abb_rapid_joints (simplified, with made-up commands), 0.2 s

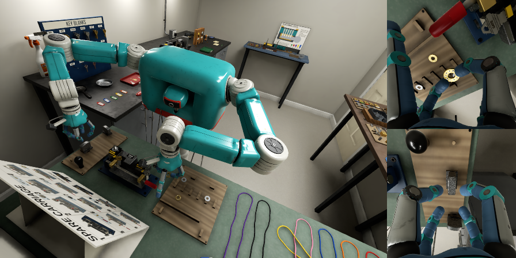R joints 81 66 -80 110 -86 80 14, 433 -257 105, 0 0 -100, -69 -72 0, 38, tips 0 -25 123, 26 0 123, 0 26 123, -25 0 123. L joints 72 48 -62 110 -95 96 -4, 415 159 112, 0 0 -100, 17 -98 0, 17, tips 0 15 111, 86 0 117, 0 -15 110, -87 0 116. Torso joints 499. Base. Camera 750 343 661, -73 -26 -64, -43 89 14
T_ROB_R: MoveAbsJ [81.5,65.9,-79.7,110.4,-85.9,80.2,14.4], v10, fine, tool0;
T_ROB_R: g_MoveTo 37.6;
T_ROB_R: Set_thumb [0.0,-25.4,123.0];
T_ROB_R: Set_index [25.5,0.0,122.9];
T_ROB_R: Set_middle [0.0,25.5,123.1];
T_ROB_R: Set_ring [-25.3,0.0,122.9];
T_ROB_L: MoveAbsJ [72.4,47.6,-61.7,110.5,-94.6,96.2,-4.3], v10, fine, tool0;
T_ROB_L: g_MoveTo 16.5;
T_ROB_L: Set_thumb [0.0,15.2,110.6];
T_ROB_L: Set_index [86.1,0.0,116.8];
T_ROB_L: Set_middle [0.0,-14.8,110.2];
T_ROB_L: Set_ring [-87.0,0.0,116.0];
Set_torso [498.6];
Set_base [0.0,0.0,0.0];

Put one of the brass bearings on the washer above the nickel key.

T_ROB_R: g_MoveTo 38.1;
T_ROB_R: Set_thumb [0.0,-25.9,123.6];
T_ROB_R: Set_index [25.9,0.0,123.0];
T_ROB_R: Set_middle [0.0,25.9,123.2];
T_ROB_R: Set_ring [-25.7,0.0,123.0];
T_ROB_L: MoveAbsJ [77.5,39.9,-61.9,105.9,-93.0,98.3,-4.5], v300, fine, tool0;
T_ROB_L: g_MoveTo 1.5;
T_ROB_L: Set_thumb [0.0,13.0,109.3];
T_ROB_L: Set_index [86.7,0.0,116.4];
T_ROB_L: Set_middle [0.0,-11.6,108.1];
T_ROB_L: Set_ring [-86.7,0.0,116.2];
